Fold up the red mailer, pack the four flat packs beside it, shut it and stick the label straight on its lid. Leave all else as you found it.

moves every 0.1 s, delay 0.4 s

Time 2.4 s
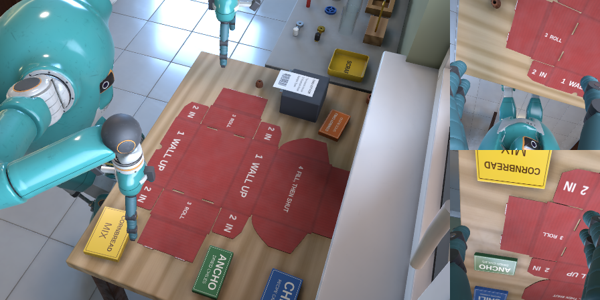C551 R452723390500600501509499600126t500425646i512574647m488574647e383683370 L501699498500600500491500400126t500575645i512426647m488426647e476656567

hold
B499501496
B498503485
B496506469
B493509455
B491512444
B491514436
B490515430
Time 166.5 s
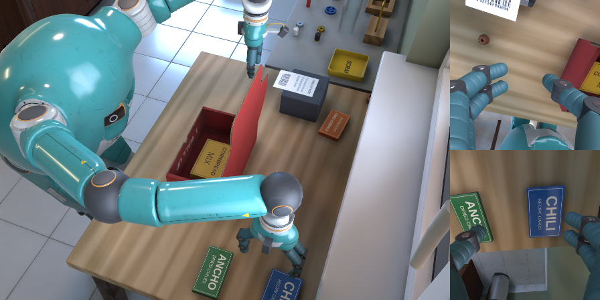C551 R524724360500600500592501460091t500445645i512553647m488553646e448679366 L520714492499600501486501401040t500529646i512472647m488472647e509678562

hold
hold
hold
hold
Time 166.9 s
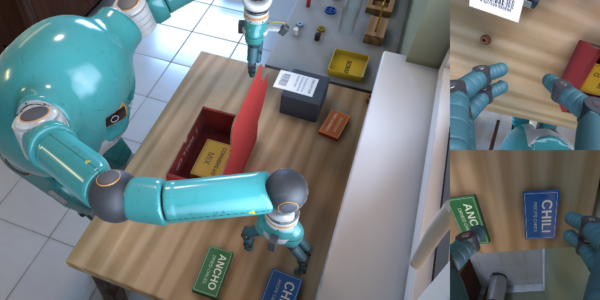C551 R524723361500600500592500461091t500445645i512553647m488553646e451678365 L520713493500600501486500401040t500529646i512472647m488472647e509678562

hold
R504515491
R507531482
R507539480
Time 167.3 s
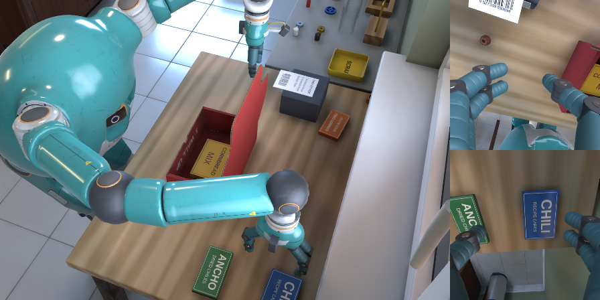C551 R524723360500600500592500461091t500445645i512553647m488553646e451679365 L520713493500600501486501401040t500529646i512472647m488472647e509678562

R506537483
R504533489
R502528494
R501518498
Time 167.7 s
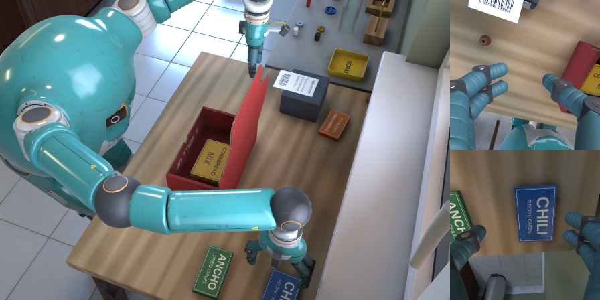C551 R527732355500600500592500461091t500445645i512553647m488553646e452682365 L520713493500600501486501401040t500529646i512472647m488472647e509678562

R501508499
hold
R500500500
hold
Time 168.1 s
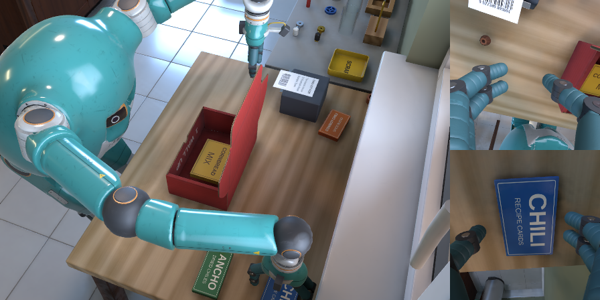C551 R528745351500600501592500461091t500445645i512553647m488553646e454690365 L520713493500600501486501401040t500529646i512472647m488472647e509678562

hold
R500501500
R500504500
R500506500
R500506500
R500505500
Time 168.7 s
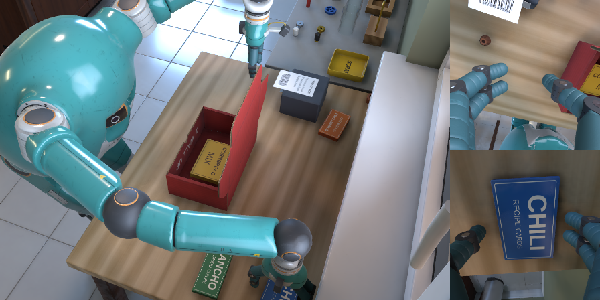C551 R528746351500600500592500461091t500445645i512553647m488553646e455691364 L520713493500600501486501401040t500529646i512472647m488472647e509678562

R500506500
R500500500
hold
R500500500
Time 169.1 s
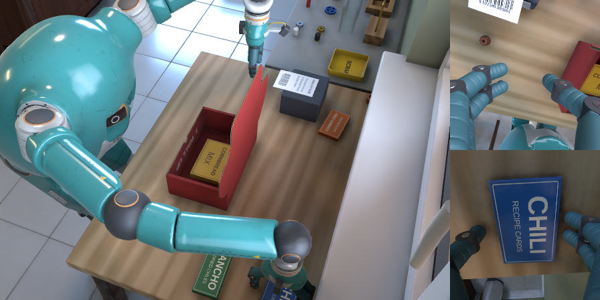C551 R528748351500600500592500461091t500445645i512553647m488553646e454692364 L520713493500600501486501401040t500529646i512472647m488472647e509678562

hold
hold
hold
Rt500505500i500497500m500497500
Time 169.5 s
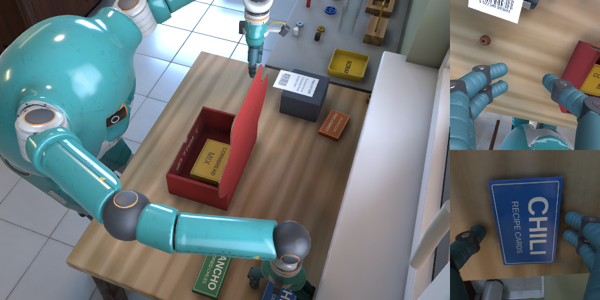C551 R528749351500600500592500461091t500445645i512553646m488554646e454692364 L520713493500600501486501401040t500529646i512472647m488472647e509678562

Rt500513500i500489500m500488500
Rt500513500i500487500m500487500
R500499500t500508500i500488500m500488500
Rt500504500i500495500m500495500
R500500500t500494500i500499500m500499500
Rt500499500i500497500m500497500
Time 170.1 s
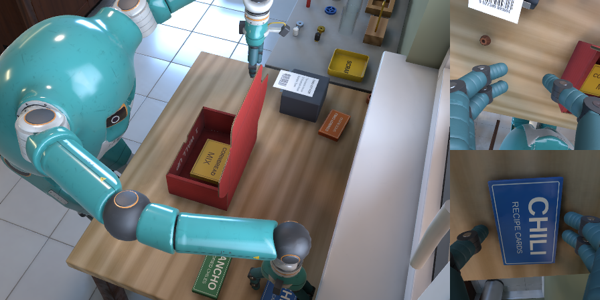C551 R528749351500600500592500461083t500450646i512550646m488550646e454692364 L520713493500600501486501401040t500529646i512472647m488472647e509678562

Rt500505500i500494500m500494500
Rt500511499i500489499m500489499
Rt500511499i500489499m500489499
Rt500511499i500489499m500489499
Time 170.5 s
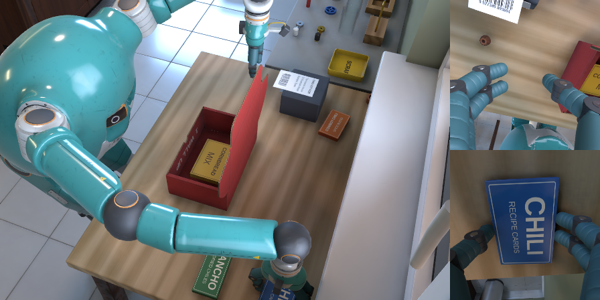C551 R528749351500600500592500461070t500455646i512542646m488542646e454692364 L520713493500600501486501401040t500529646i512472647m488472647e509678562

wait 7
R496472502
R490445505
R480436509
R471445513e472471486
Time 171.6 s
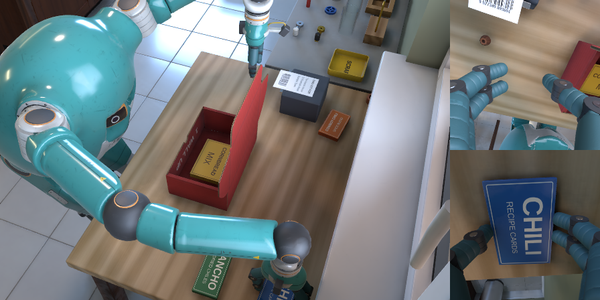C551 R528749351500600500592500461067t500454646i512539647m488539646e454692364 L520713493500600501486501401040t500529646i512472647m488472647e509678562

R461464517e460479478
R453482520500500500500e454488474
R447492522500499500500e451494475
R443497525e450496479
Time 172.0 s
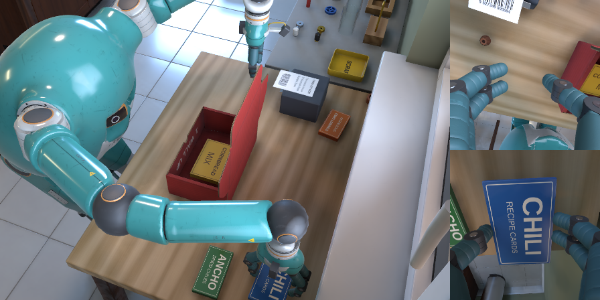C551 R524730353500600500592500461067t500454646i512539647m488539646e450684362 L520713493500600501486501401040t500529646i512472647m488472647e509678562

R441500528501499501500e450498483
R440501530501499501500e452499487
R448500537
R459500548501499501500
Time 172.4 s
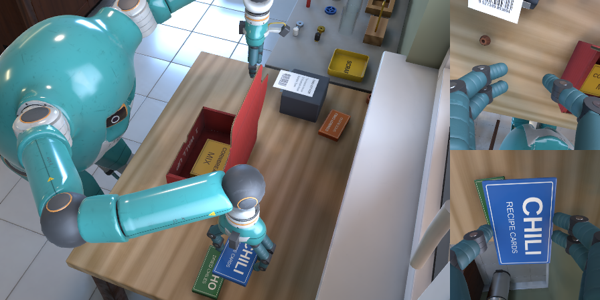C551 R504720361501600499592499462067t500454646i512539647m488539646e430677352 L520713493499600501486501401040t500529646i512472647m488472647e509678562

R478500558
R498500564501499501500
R512501567e548487517
R521500567502499500500e555487524
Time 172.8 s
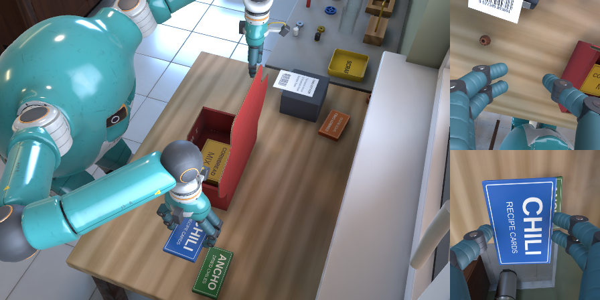C551 R479720375501600499593499463067t500454646i512539647m488538646e410676346 L520713493500600501486501401040t500529646i512472647m488472647e509678562

R525499564e556487531
R526500563e555489536
R526503562e551491540
R525509558
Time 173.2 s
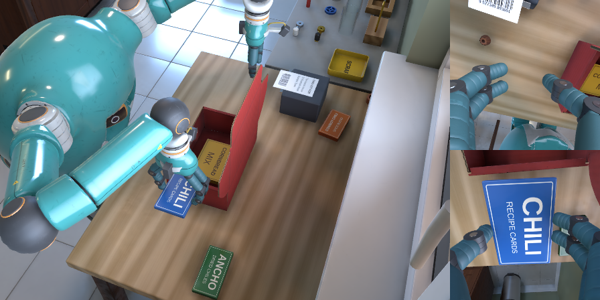C551 R475720401500600499593500464067t500454646i512539647m488538646e421673350 L520713493500600501486501401040t500529646i512472647m488472647e509678562

R521518544
R514527523
R508531508
R503531501
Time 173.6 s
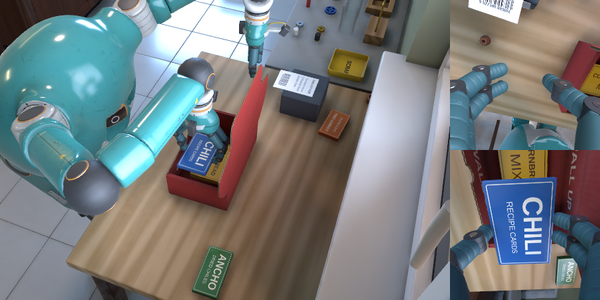C551 R486721429500600499593500464067t500454646i512539647m488538646e446668366 L520713493500600501486501401040t500529646i512472647m488472647e509678562

R501529500e504512498
R500529500e503510498
R500521500
R500509499
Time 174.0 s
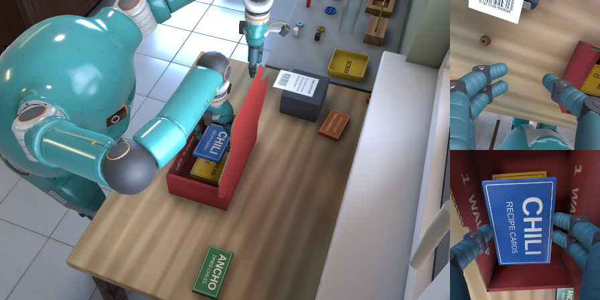C551 R492731441500600499593500464067t500454646i512539647m488538646e457672375 L520713493500600501486501401040t500529646i512472647m488472647e509678562

hold
hold
hold
R500501500
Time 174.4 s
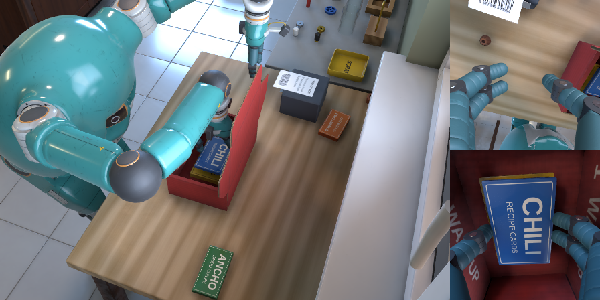C551 R493743441500600500593500464067t500454646i512539647m488538646e459676374 L520713493500600501486501401040t500529646i512472647m488472647e509678562

R500503500
R500505500
R500505500
R500505500
R500505500
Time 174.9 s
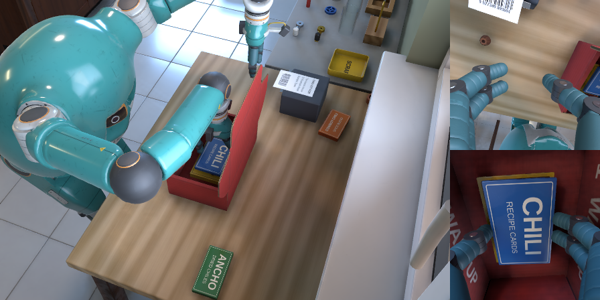C551 R493743441500600500593500464067t500454646i512539647m488538646e459677374 L520713493500600501486501401040t500529646i512472647m488472647e509678562

R500500500
hold
R500500500
hold
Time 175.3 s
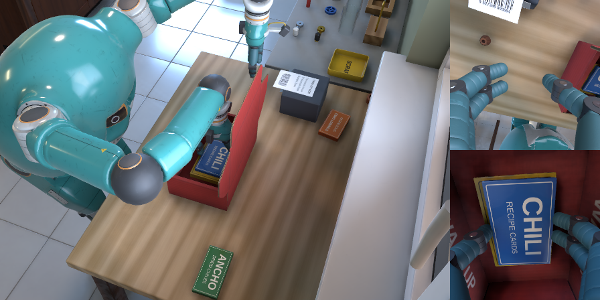C551 R493745441500600500593500464067t500454645i512539647m488538646e459678374 L520713493500600501486501401040t500529646i512472647m488472647e509678562

hold
hold
Rt500509499i500493499m500493499
Rt500503500i500498500m500498500
Rt500499500i500501500m500501500
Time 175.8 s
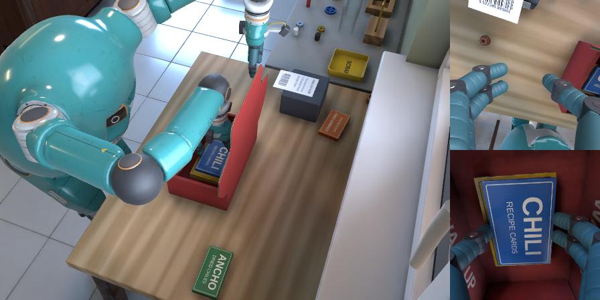C551 R493745441500600500593500464069t500454645i512539647m488539647e459678374 L520713493500600501486501401040t500529646i512472647m488472647e509678562

Rt500498500i500502500m500502500
Rt500497500i500503500m500503500
Rt500496500i500504500m500504500
Rt500497500i500504500m500504500
Rt500501500i500505500m500505500
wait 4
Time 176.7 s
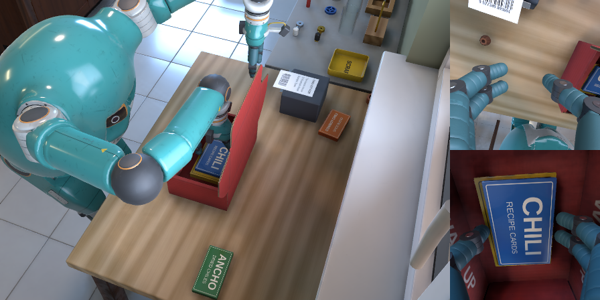C551 R493745441500600500593500464077t500449645i512544647m488544647e459678374 L520713493500600501486501401040t500529646i512472647m488472647e509678562

hold
R500498500
R500494500
R499480500
R497465498
R491452487
R485448474
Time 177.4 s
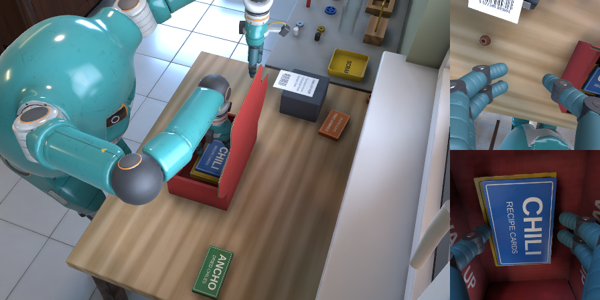C551 R493745441500600500593500464078t500451645i512547647m488546647e459678374 L520713493500600501486501401040t500529646i512472647m488472647e509678562

R479462456e460485470
R474481442
R472494435
R473499433499499501500
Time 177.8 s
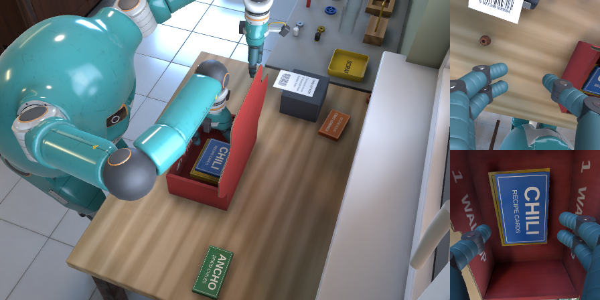C551 R491731439500600500593500464078t500451645i512547647m488546647e455672372 L520713493500600501486501401040t500529646i512472647m488472647e509678562

R476501432
R482501432e444511478
R495501431e457509486
R511500436e479508493
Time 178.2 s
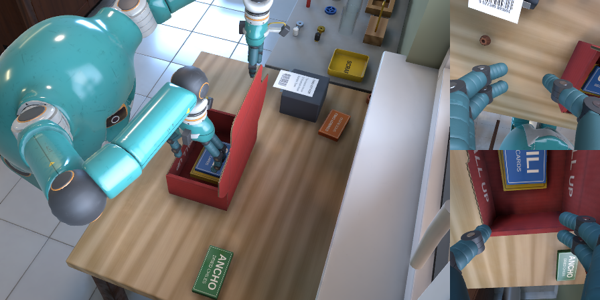C551 R480720416501600500593500464078t500451645i512547647m488546647e434670357 L520713493500600501486500401040t500529646i512472647m488472647e509678562

R535502453499499501500e512504501
R552506471
R548516486
R533524495
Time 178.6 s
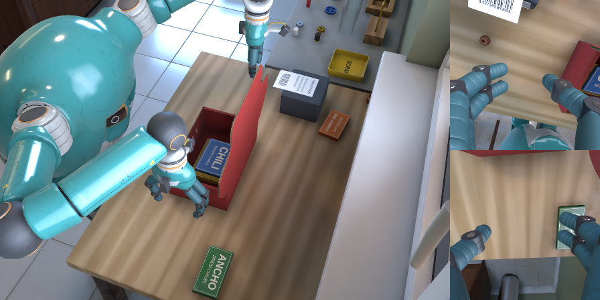C551 R473720386500600501594500465078t500451645i512547647m488546647e411675347 L520713493500600501486500401040t500529646i512472647m488472647e509678562

R517517499
R506506501
R501501501
hold
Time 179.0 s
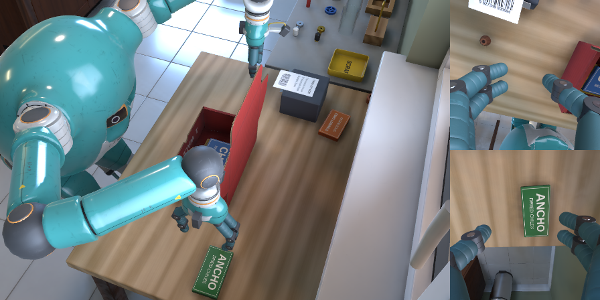C551 R491723372499600501594501466078t500451645i512547647m488547647e420678348 L520714493500600501486501401040t500529646i512472647m488472647e509678562

hold
R495514491500499500500t500504500i500498500m500498500
R491528483t500508500i500495500m500495500
R492535485500499500500t500503500i500498500m500498500
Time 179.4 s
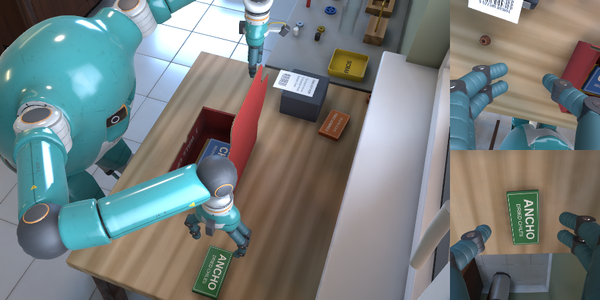C551 R495728371499600500594501466078t500451645i512547647m488547647e424679349 L520713493500600501486501401040t500529646i512472647m488472647e509678562

R496534491t500499500
R498527496i500501500m500501500
R499518499e498501499
R500508500m500501500
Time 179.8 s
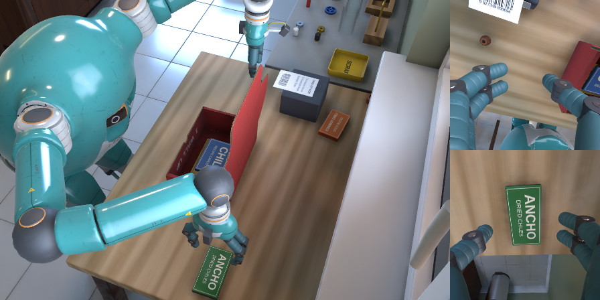C551 R493734368499600500594501467073t500455645i512545647m488545647e421681347 L520713493500600501486501401040t500529646i512472647m488472647e509678562

R500502500
hold
R500500500
hold
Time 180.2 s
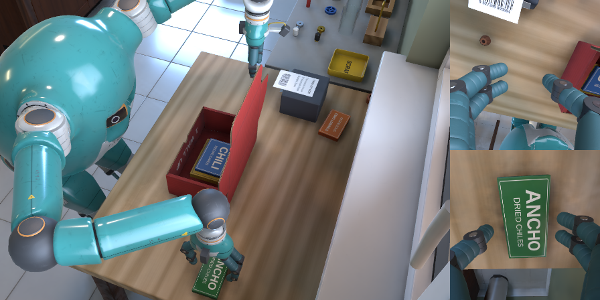C551 R492746365499600500595501467073t500454645i512544647m488544647e419684346 L520713493500600501486501401040t500529646i512472647m488472647e509678562

R500502500
R500504500
R500506500
R500506500
R500506500
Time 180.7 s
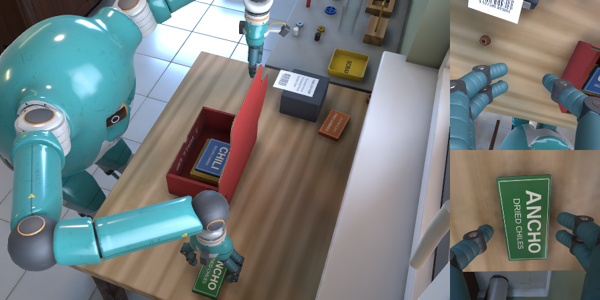C551 R492746365500600500595500467073t500454645i512544647m488545647e419684346 L520713493500600501486501401040t500529646i512472647m488472647e509678562

R500506500
R500506500
R500500500
Ri500501500
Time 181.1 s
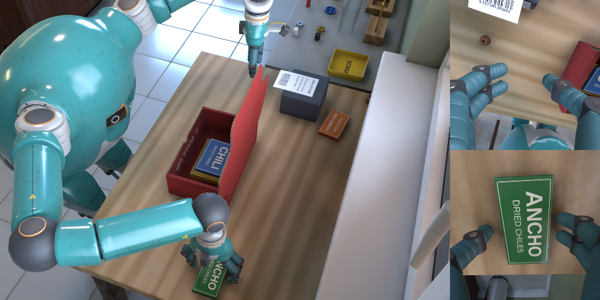C551 R492749365500600500595501467073t500454645i512544647m488545647e419685346 L520713493500600501486501401040t500529646i512472647m488472647e509678562

hold
hold
hold
hold
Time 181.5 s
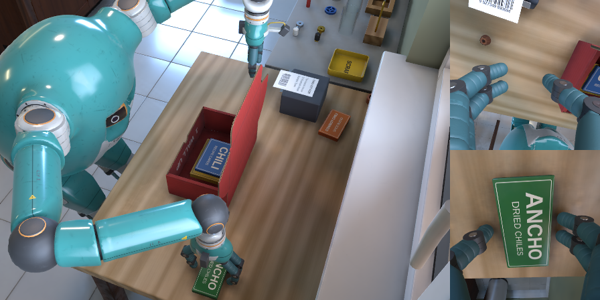C551 R492749365500600500594500467074t500454645i512545646m488545646e419685346 L520713493500600501486501401040t500529646i512472647m488472647e509678562

Rt500506500i500494500m500494500
Rt500512500i500488500m500488500
R500499500t500512500i500488500m500488500
Rt500507500i500494500m500493500
R500500500m500498500
Rt500507498i500496499m500496499
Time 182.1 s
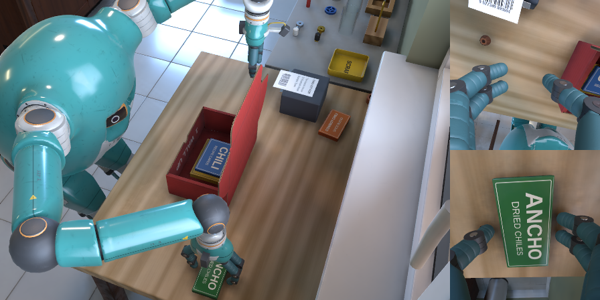C551 R492749365500600500595500467068t500457645i512542646m488543646e419685346 L520713493500600501486501401040t500529646i512472647m488472647e509678562

Rt500511498i500493499m500493499
Ri500492499
Rt500511498i500490499m500490499
Rt500511498
hold
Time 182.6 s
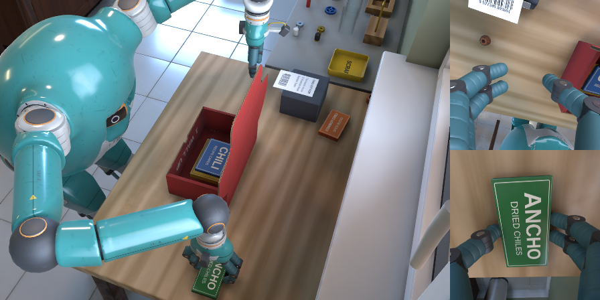C551 R492749365500600500595500467055t500464645i512535647m488535647e419685346 L520713493500600501486501401040t500529646i512472647m488472647e509678562

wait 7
R500471500
R498443501
R491435506
R481443511
R466463520e476486499
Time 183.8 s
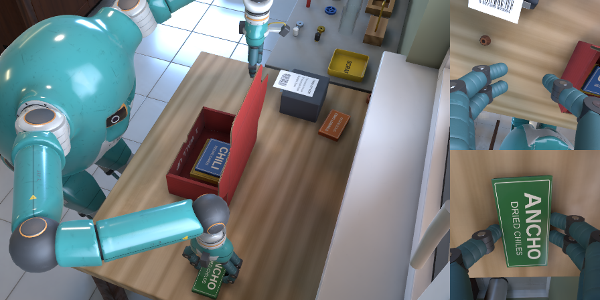C551 R492748365499600500595501467052t500465645i512535647m488535647e419685346 L520713493500600501486501401040t500529646i512472647m488472647e509678562

R455484532500501500500
R463496547
R479500558
R498501565501500500500
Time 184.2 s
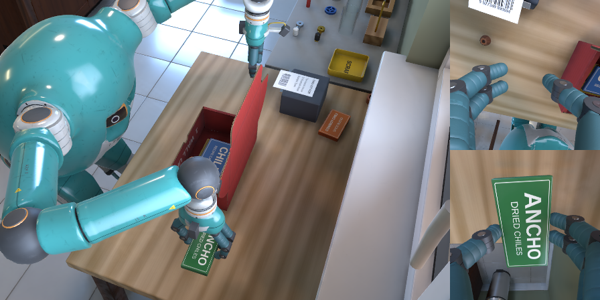C551 R486722369500600500595500468052t500465645i512535647m488535647e416679347 L520713493500600501486501401040t500529646i512472647m488472647e509678562

R511501567501501500500e546487516
R519501566
R523500564
R525500563
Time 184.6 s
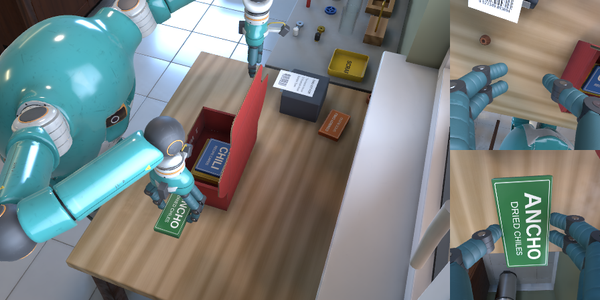C551 R472720390500600499594499467052t500465645i512534647m488534647e410676347 L520713493500600501486501401040t500529646i512472647m488472647e509678562

R526501562e551490540
R525509556501500500500e544495539
R522518546e536502534
R515526527
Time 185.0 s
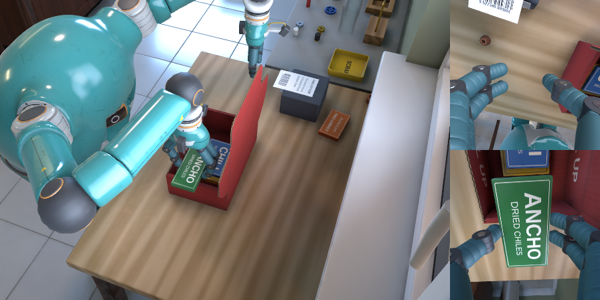C551 R481720418500600499594500466052t500465645i512534647m488534647e433670356 L520713493500600501486501401040t500529646i512472647m488472647e509678562

R508530510501500499500
R503531501
R501529499
R500522499
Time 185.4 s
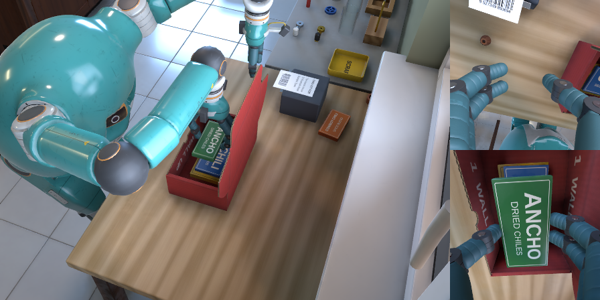C551 R491726440499600499594500465052t500465645i512534647m488534647e454668373 L520713493500600501486501401040t500529646i512472647m488472647e509678562

R500514500
R500507500
hold
hold
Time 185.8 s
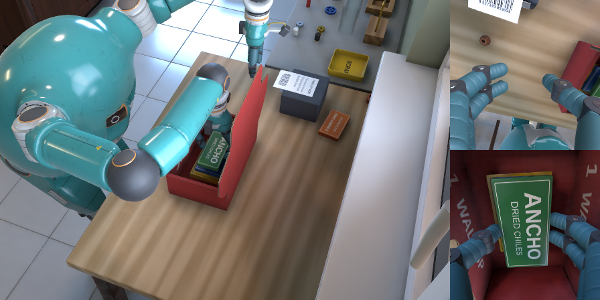C551 R492738441500600499594500465052t500465645i512534647m488534647e458675374 L520713493500600501486501401040t500529646i512472647m488472647e509678562

hold
R500500500
R500503500
R500505500
R500505500
R500505500
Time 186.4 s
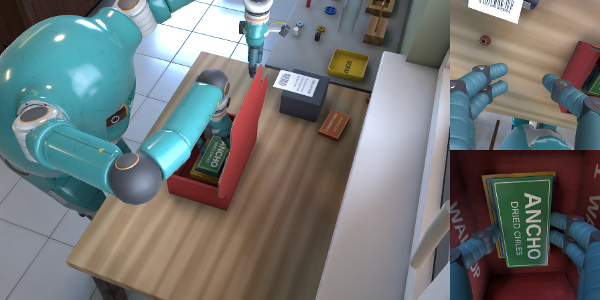C551 R492741441500600500594500465052t500465645i512534647m488534647e459677374 L520713493500600501486501401040t500529646i512472647m488472647e509678562

R500500500
hold
hold
hold
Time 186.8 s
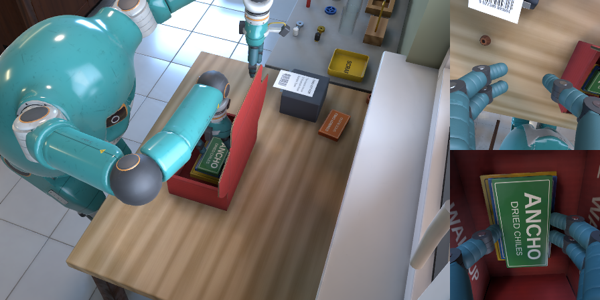C551 R492743441500600500594500465052t500465645i512534647m488534647e459678374 L520713493500600501486501401040t500529646i512472647m488472647e509678562

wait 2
Rt500509499i500493499m500493499 L514500507500490500500t500503500i500497500m500497500
Rt500503500i500497500m500497500 L528500513500480500500t500511500i500488500m500488500
Rt500499500i500501500m500501500 L535501512500477500500t500518500i500482500m500482500
R500500500t500498500i500502500m500502500 L536501506500477500500
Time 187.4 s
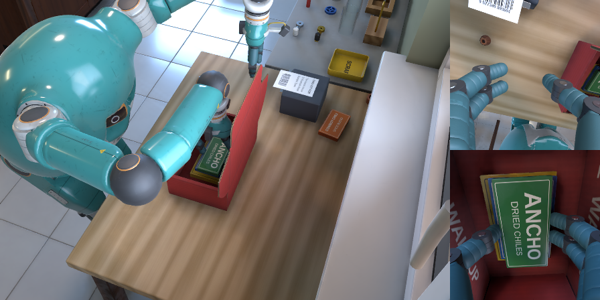C551 R492743441500600499594500465052t500465645i512534647m488534647e459678374 L520713493500600501486501401040t500529646i512472647m488472647e509678562

R500498499t500497500i500503500m500503500 L536502499500477499500
R500494500t500497500i500504500m500504500 L536503494500477499500
R500481500 L535504489500477499500t500501500
R499467498t500498500 L534504486500476499500
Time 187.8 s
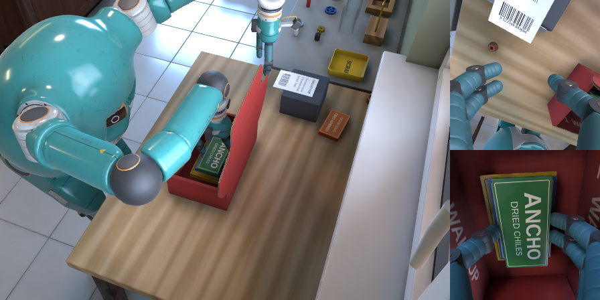C551 R492743441500600499594500465055t500464646i512535647m488535647e459678374 L530714497499600501510501400059t500539646i512462647m488463647e509679563

R497453490 L533505484500476499500
R493447480 L532506484500477499500
R486458464e468484477 L531509483500477499500e506499470
R480474449e459493467 L529511481499477499500
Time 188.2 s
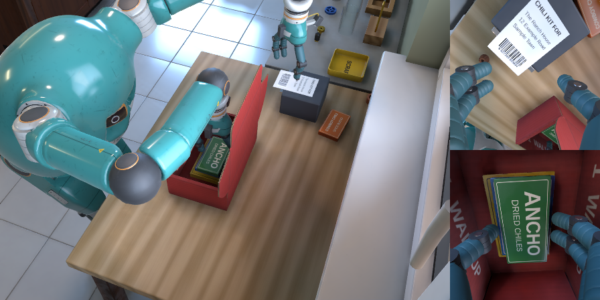C551 R492739441500600500594500465061t500460645i512539647m488539647e458676374 L545715494499600501544501410076t500547646i512454647m488454647e512680556

R477485440e453503462 L528512480499477499500
R477491438e450508464 L526513481500478499500
R477493439e449508470 L521513484500482499500
R477494441e450508476 L516510487500486499500
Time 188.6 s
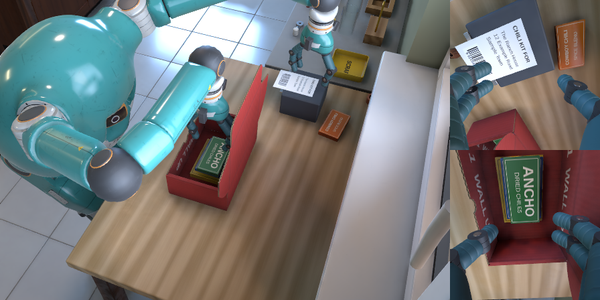C551 R489719432501600500594499466063t500459645i512540647m488540647e449668368 L560718487499600501573501431076t500547646i512454647m488454647e515680543

R480495449 L509506493500492500500
R484496460
R491497478499500501500
R497499493
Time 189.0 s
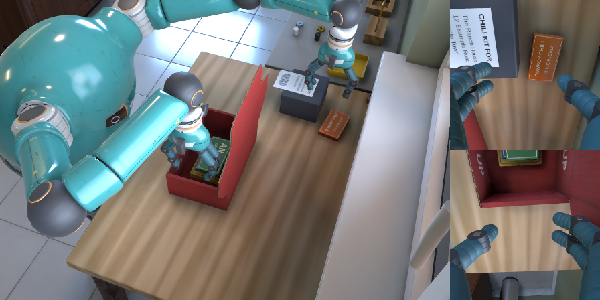C551 R479714406501600500594500466063t500459645i512540647m488540647e427671353 L570724479500600500591500458076t500547646i512454647m488454647e516682528

R501500499 L500500500
hold
hold
hold
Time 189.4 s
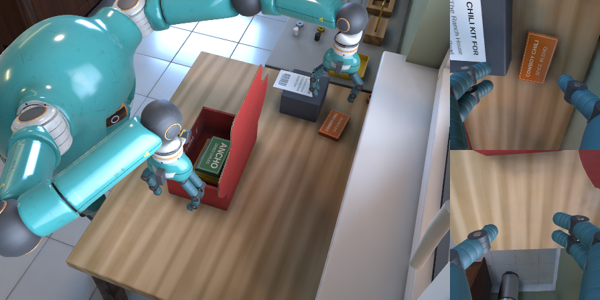C551 R472712389500600501594500466063t500459645i512540647m488540647e412674347 L573725477500600500594500465076t500547646i512454647m488454647e516683523

hold
hold
hold
L500499500
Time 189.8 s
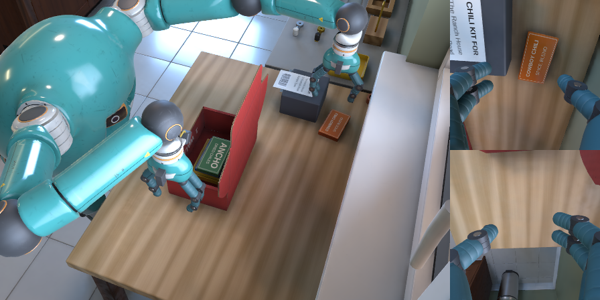C551 R472712388500600500594500466063t500459645i512540647m488540647e412674347 L573725477500600500593500465076t500547646i512454647m488454647e516683523

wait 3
L500500499499515498500t500508500i500491500m500491500
L499501498499531496500t500517500i500483500m500483500
L498501499499538496500t500519500i500480500m500480500
L498501498500538496500t500512500
